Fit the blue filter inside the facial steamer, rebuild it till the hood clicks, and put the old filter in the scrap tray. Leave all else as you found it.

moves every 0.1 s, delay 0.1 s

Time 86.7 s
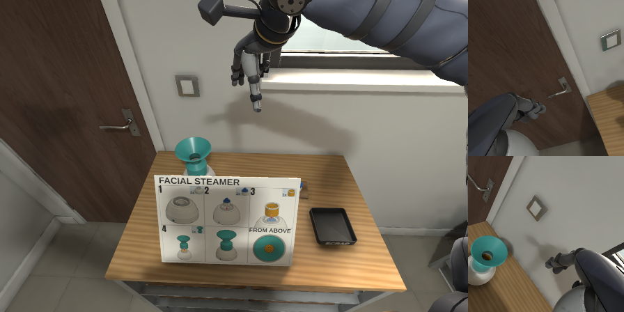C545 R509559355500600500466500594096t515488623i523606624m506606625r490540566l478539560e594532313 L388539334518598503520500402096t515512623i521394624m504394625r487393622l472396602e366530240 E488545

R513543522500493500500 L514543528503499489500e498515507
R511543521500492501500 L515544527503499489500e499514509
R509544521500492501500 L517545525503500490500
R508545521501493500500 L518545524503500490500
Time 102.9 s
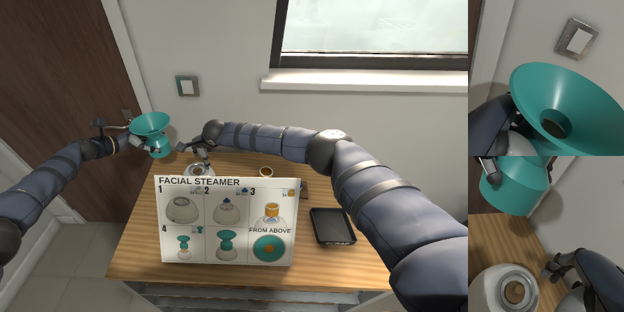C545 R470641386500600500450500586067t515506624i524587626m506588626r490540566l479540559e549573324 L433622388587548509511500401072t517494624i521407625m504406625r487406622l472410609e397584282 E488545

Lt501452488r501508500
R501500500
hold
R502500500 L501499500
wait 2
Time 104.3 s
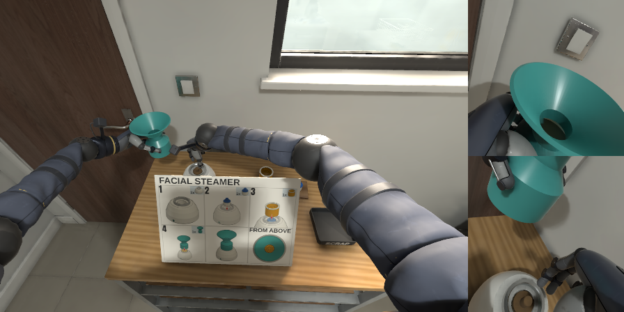C545 R464646387500600500449500586028t515525625i524567626m506568626r490540566l479540559e540577322 L433622389587548509511500401072t515494624i521407625m504406625r487405622l472410609e398584282 E488545

R500511500i499498499m500498499
R500510500t500507498i499496498m500496498r500500499l500500499
R500509500t500502500i500501500m501500500r500500501l500499500 L499499499
R500509499r500500501
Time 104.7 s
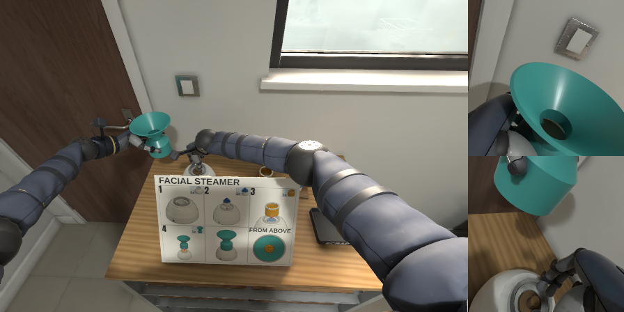C545 R464651388500600500449500586019t515529624i523563625m506564624r490540565l479540559e538579321 L433622389587548509511500401072t515494624i521407625m504406625r487405622l472410609e397584282 E488545

R499508499m500502501
R500506500
R500503500
hold
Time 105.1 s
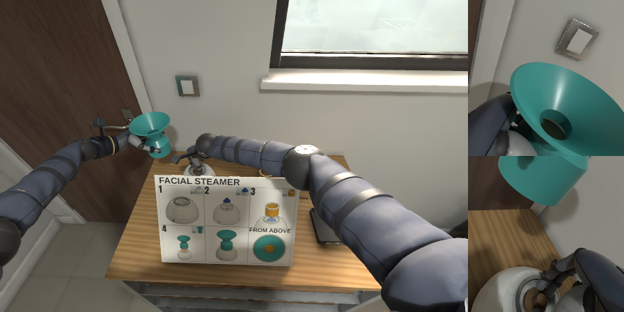C545 R464654388500600500450500586023t515528625i524566626m506565625r490540566l479539559e537580321 L433622388587548509511500401072t515494624i521407625m504406625r487405622l472410609e397584282 E488545

hold
R501500500 L501500500
Rt500505500i500495500m500495500
R501500500t500506500i500494500
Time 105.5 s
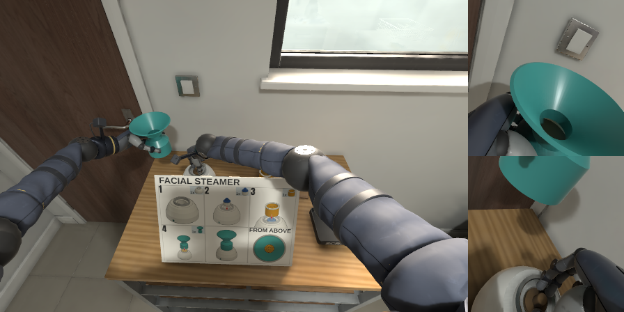C545 R463655388500600500449500586021t515529625i524565626m506565626r490540566l479539559e537580321 L433622388587548509510500401072t515494624i521407625m504406625r487405622l472410609e397584282 E488545

Rt500506500i500494500m500495500
Rt500505500i500494500m500494500
Rt500505500
Rt500505498i499497498m500498498r500500499
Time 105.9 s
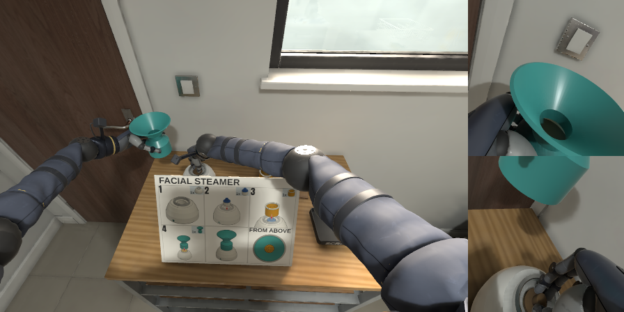C545 R464655388500600500449500586010t515534625i524559626m506558626r490540566l479539559e537580321 L433622388587548509511500401072t515494624i521407625m504406625r487405622l472410609e397584282 E488545

Rt501511496i498495497m500497497r500500497l500501498
Rl501500497
R500498500t501511496i499494498r500500497l501501497
R500492500i499493498r500500497l501501497 Lt503452489m500517499r502509500
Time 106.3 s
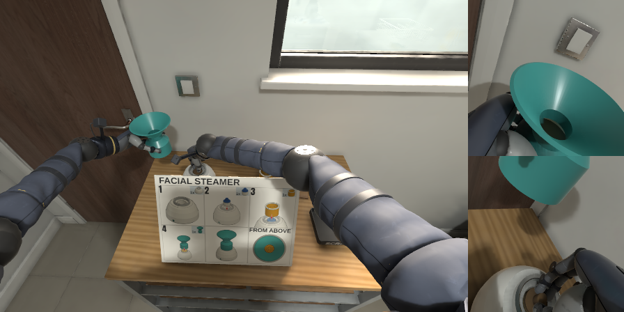C545 R464655388500600500449500586008t515536624i524559625m506558624r490540564l479539557e537580320 L433622388587548509511500401072t515494624i521407625m504406625r487405622l472410609e397584282 E488545

R500484500r500500497
R501479500r500500497l500500498
R501477499t502509497r500500497l500500498
R501477499
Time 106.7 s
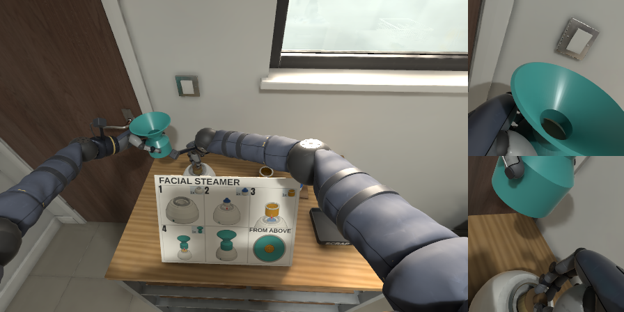C545 R464647388500600500450500586008t515536624i524559625m506558624r490540560l479540554e540576323 L433622388587548509511500401072t515494624i521407625m504406625r488405621l472410609e397584282 E488545

R502477499r500501498l500501498
R509479499499501500500
R517480499499503500500
R530484498499506500500r500501499l500501499
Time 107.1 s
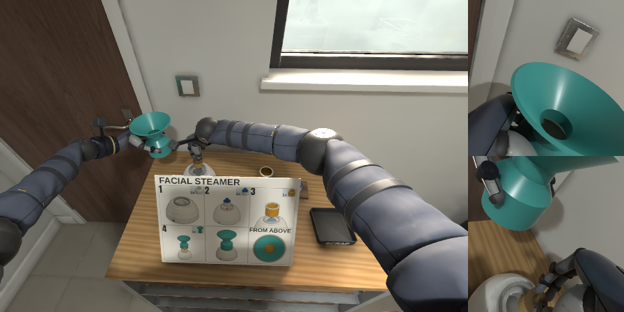C545 R468638387500600500451500587008t515536624i524559625m506558624r490541558l479541552e547571325 L433622388587548509511500401072t515494624i521407625m504406625r488405621l472410609e398584282 E488545

R542487497499509501500
R551489496499510501500t501511497r499501499
R553488495499510500500t502512496i498492497m499495498r499501499
R553490494498511500500t502514495i498491497
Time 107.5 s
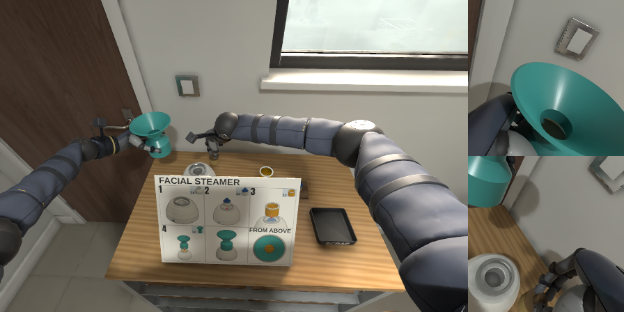C545 R487632385499600499464500593008t515536624i524559625m506558624r490542557l478542551e566567325 L433622388587548509510500401072t515494624i521407625m504406625r488405621l472410609e397584282 E488545

R551493492498511500500t502515495i498490497m500494498r500501499
R551497489498511500500r500501499
R552499487498511500500
R552502484498510500500
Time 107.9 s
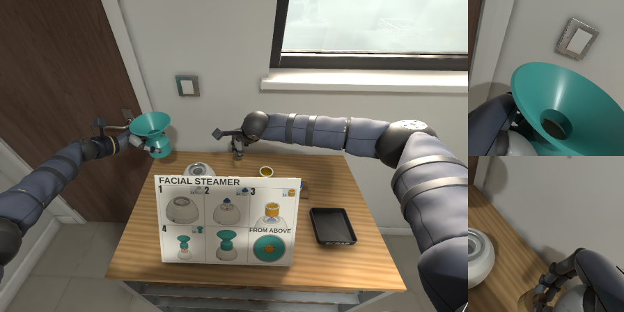C545 R510630381498600497480502598007t515536624i524559626m507558625r490543556l478542551e585565320 L433622388587548509510500401072t515494624i521407625m504406625r488405621l472410609e398584282 E488545

R552504482499510500500
R552505482499511500500
R551506482498511500500
R550506482498510500500
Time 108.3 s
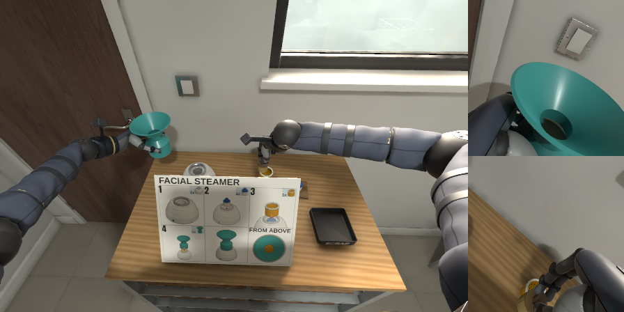C545 R532632373497600496496504600007t515536624i524559626m507558625r490543556l478542551e602565310 L433622388587548509510500401072t515494624i521407625m504406625r488405621l472410609e397584282 E488545

R549506481498510500500t501509497i499492497m499497499 L499500500
R549507480498511500500
R549509479499511500500 L501499500
R548512477499511500500t502510497
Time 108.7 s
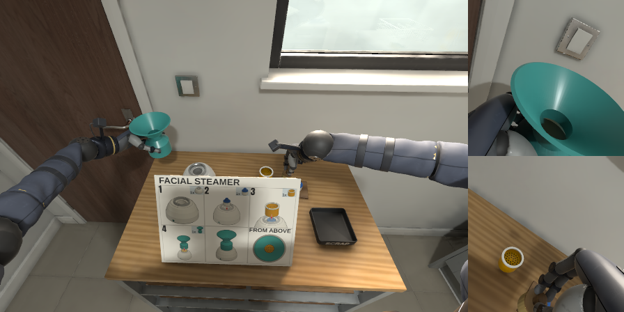C545 R550635366496600495510505599007t515536624i524558625m506558625r490543556l478542551e613564301 L433622388587548509511500401072t515494624i521407625m504406625r488405621l472410609e397584282 E488545

R546514475498511500500
R544517474498510500500
R541519473499510501500 L499500499
R540520472499511501500
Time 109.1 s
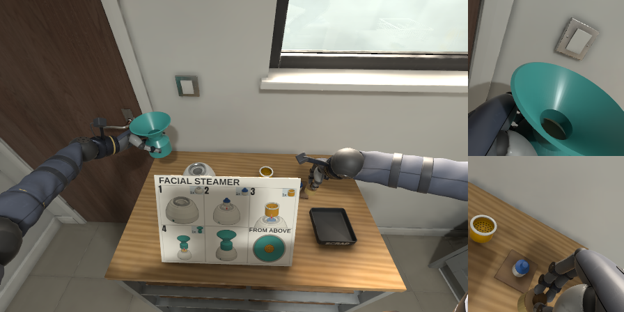C545 R572643354494600494527507596007t515536624i524558625m506557625r490543556l478542551e625562284 L433622388587548509510500401072t515494624i521407625m504406625r488405621l472410609e397584282 E488545

R539521472499511500500 Lt503452488r500509501
R535523475499510500500t502512496 L500499500
R528525480499509500500i498492497
R518522488499507500500m500496498
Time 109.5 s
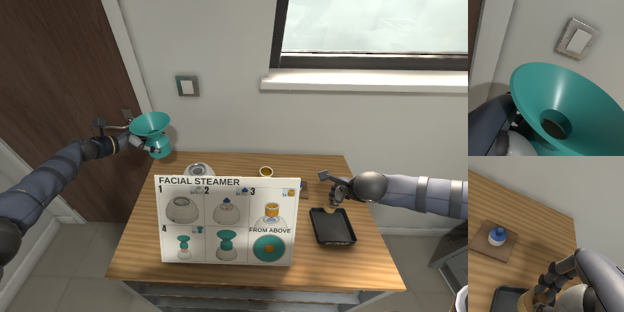C545 R587653343493600494541509591007t515536624i524558625m506557625r490543556l478542551e630561275 L433622389587548509511500401072t515494624i521407625m504406625r487405622l472410609e397584282 E488545

R508517494499505500500t502512496
R502509498t502513496
Ri498491497 L500500500
hold
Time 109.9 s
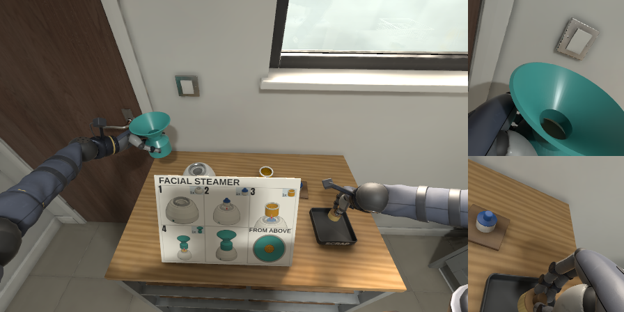C545 R589657341492599493545510589007t515536624i524558625m506557625r490543556l478542551e630562275 L433622388587548509511500401072t516494624i521407625m504406625r487405622l472410609e397584282 E488545

hold
R499500500
R499502500t502510497i498492497m500498499
R499509500 L499500500
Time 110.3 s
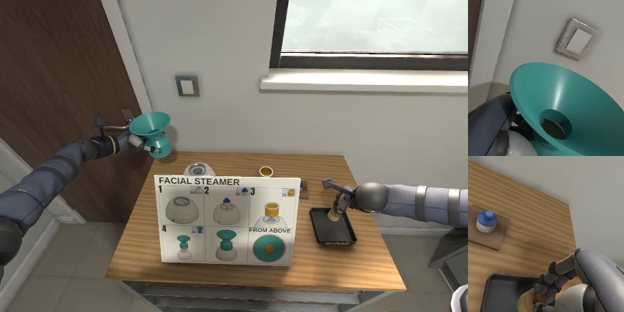C545 R589658342492599493545509589007t515536624i524559625m506557625r490543556l478542551e629562276 L433622389587548509511500401072t516494624i521407625m504406625r487405622l472410609e397584282 E488545

R499517500
R500521500
R501519500
R500515499
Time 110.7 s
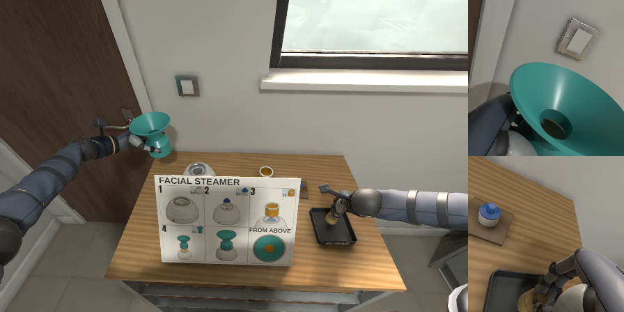C545 R589665342492599493545510589007t515536624i524558625m506558625r490543556l478542551e628565279 L433622389587548509511500401072t516494624i521407625m504406625r487405622l472410609e397584282 E488545

R500511499
R500506499t502512496i498491497
Rm500497499
R500500500
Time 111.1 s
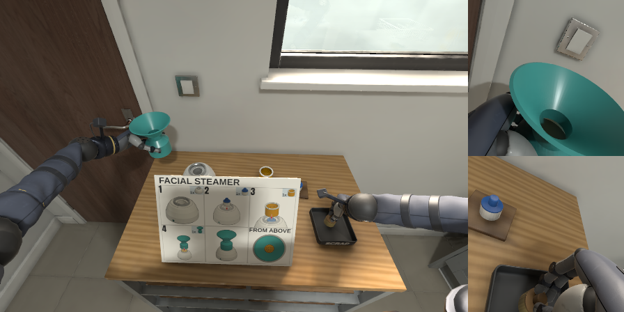C545 R589668342492599493545509589007t515536624i524558625m506557625r490543556l478542551e627567280 L433622389587548509511500401072t516494624i521407625m504406625r487405622l472410609e397584282 E488545

hold
Rt502510497i498493497m500498499
Rt501503499i499498499m500499500
Rt500499500i500501500m500501500
Rt500498500i500502500m500503500
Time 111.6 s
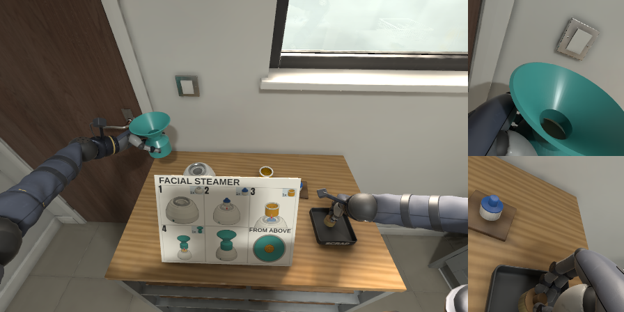C545 R589668342492599493545509589009t515535624i524559625m506557625r490543556l478542551e627567280 L433622389587548509511500401072t516494624i521407625m504406625r487405622l472410609e397584282 E488545

R501499500t500497500i500503500m500504500
R501492500t500496500i500504500m500505500 Lt501452488r501508500
R500483500t500493500i500507500m500507500r500500503l501498502
R499473504r500499504l501497503
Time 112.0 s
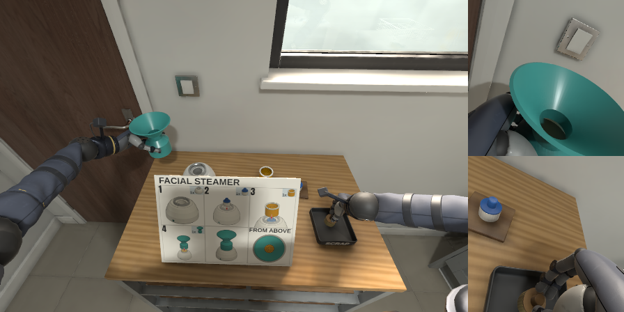C545 R589666342492599493545509589017t515531624i524563625m506562625r490543556l478542551e627566279 L433622388587548509511500401072t515494624i521407625m504406625r487405622l472410609e397584282 E488545

R497469511t500496500m500504501r500498507l500498506
R492477524501498499500r500499504e496495510
R486489536502495498500m501501500r500500503l500500503
R481497543503495497500r500500502l501500502
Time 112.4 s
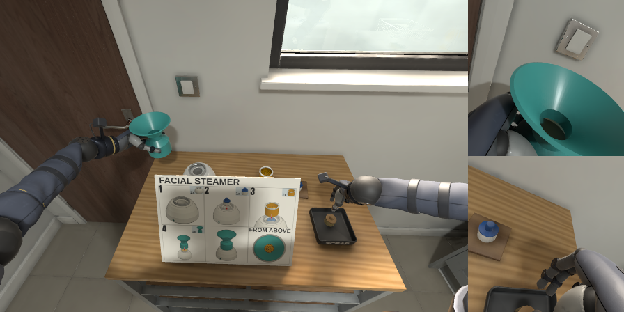C545 R586656352494600495542507590027t515526624i524568625m506567625r490541563l478539557e626564282 L433622389587548509511500401072t515494624i521407625m504406625r487405621l472410609e397584283 E488545

R479501543502496497500r500500502
R475502540502496498500r500500502l500500502
R472501537503496498500
R472501532503496498500r500499501l500500501 L500499499
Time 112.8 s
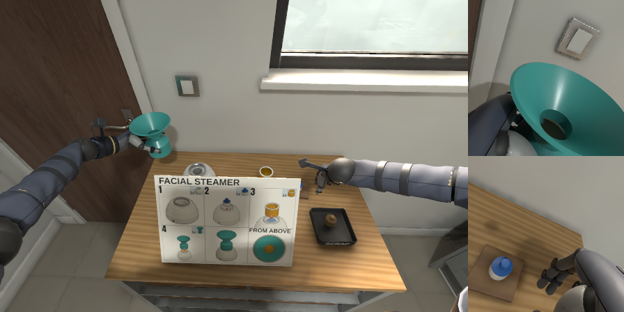C545 R575656369498600497537503593027t515526624i524568625m507568625r490541565l478539559e617569295 L433622389587548509511500401072t515494624i521407625m504406625r487405621l472410609e397584282 E488545

R474501527503496498500r500499501
R480502519
R487501512501498499500
R494500505 L500499499
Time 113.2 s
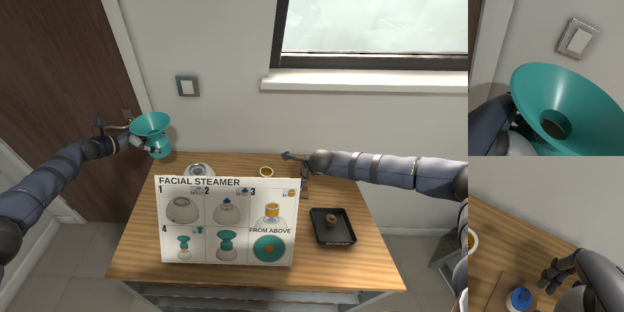C545 R567657378500600500533500594027t515526624i524568625m507568625r490540566l478539560e609572302 L433622388587548509511500401072t515494624i521407625m504406625r487405621l472410609e398584282 E488545

hold
hold
hold
R501508503
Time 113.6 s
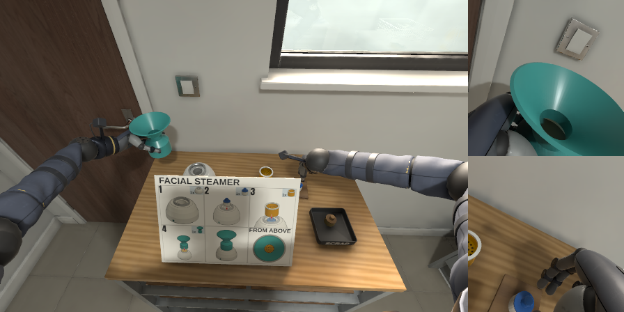C545 R566657378500600500533500595027t515526624i524568625m507568625r490540566l478539560e609572303 L433622389587548509511500401072t515494624i521407625m504406625r487405621l472410609e397584282 E488545

R502516505
R502519504
R501517503 L501500500
R501515501
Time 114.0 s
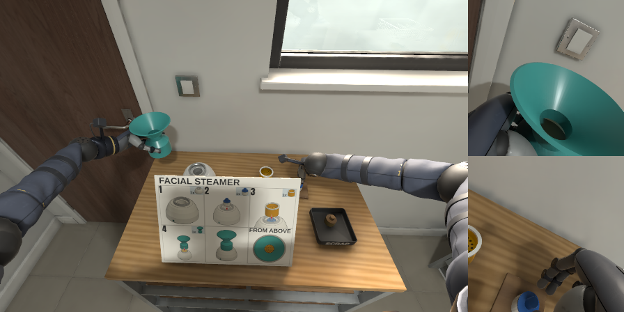C545 R567664380500600500533500595027t515526624i524568625m507568625r490540566l478539560e606576304 L433622388587548509511500401072t515494624i521407625m504406625r487405621l472410609e397584282 E488545

R500513500
R500507500
R500503499
hold
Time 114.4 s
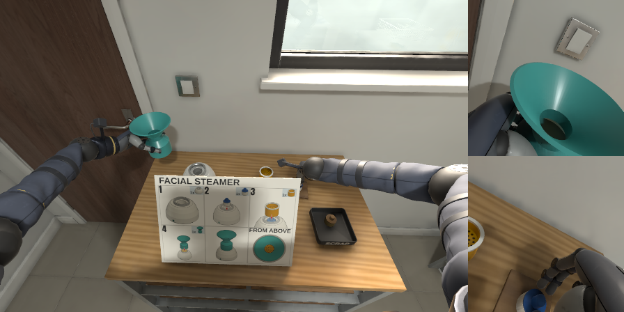C545 R567668380500600500533500595027t515526624i524568625m507568625r490540566l478539560e605578304 L433622388587548509511500401072t515494624i521407625m504406625r487405621l472410609e397584282 E488545

hold
R500499500 L499499500
hold
R499499501 Lt503452488r501509501
hold
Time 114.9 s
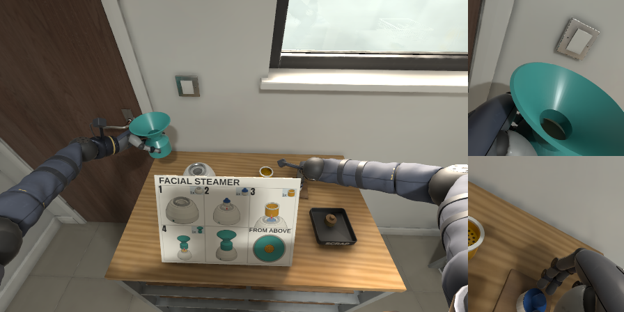C545 R567668380500600500533500595027t515526624i524568625m507568625r490540566l478539560e605578304 L433622389587548509511500401072t515494624i521407625m504406625r487405621l472410609e398584282 E488545

hold
hold
Rt500504500i500495500m500496500
hold
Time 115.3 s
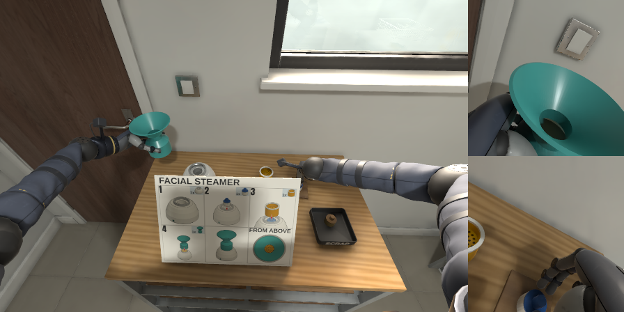C545 R567668380500600500533500595027t515526624i524568625m507568625r490540566l478539560e604578305 L433622389587548509511500401072t515494624i521407625m504406625r487405622l472410609e398584282 E488545

R501499499t500504500i500495500m500496500 L501500500
Rt500504500i500495500m500496500e500496502
Ri500495500m500496500
Rt500504500i500495500m500496500
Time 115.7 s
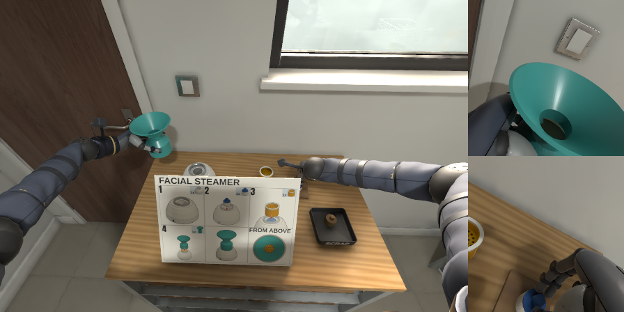C545 R567667380500600500533500595014t515532624i524560626m507561625r490540566l478539560e604576305 L433622389587548509511500401072t515494624i521407625m504406625r487405622l472410609e398584282 E488545

Rt500504500i500495500m500495500
Rt500499500i500499500m500495500
R500500500t501505498i499496498m499499499
Rt501512496i498494497m499498498r500500497l501500497
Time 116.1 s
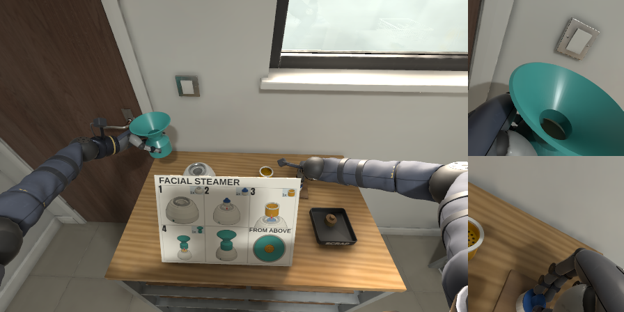C545 R567667380500600500533500595010t515532624i524558626m506556625r490540566l478539560e605576305 L433622389587548509511500401072t515494624i521407625m504406625r487405622l472410609e398584282 E488545

Rt502518494i498492497m499496497
Rt502516495i498491497r500500497
R500495500i498490497m500495498r500500497l501501497
R500487500t503513496
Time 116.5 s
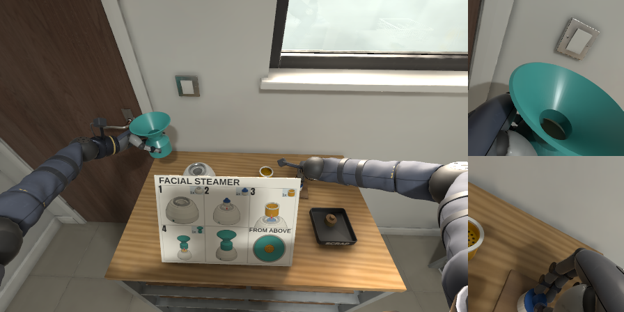C545 R567667380500600500533500595007t514536623i524559626m506556624r490540563l479539557e604577305 L433622389587548509511500401072t515494624i521407625m504406625r487405622l472410609e398584282 E488545

R500476500t503508498i499492497m500497499r500500497
R500466499r500500497l500500498
R495460500l500500498
R486461502500498500500t502510497m500498499r500501497l500500498 L499499499
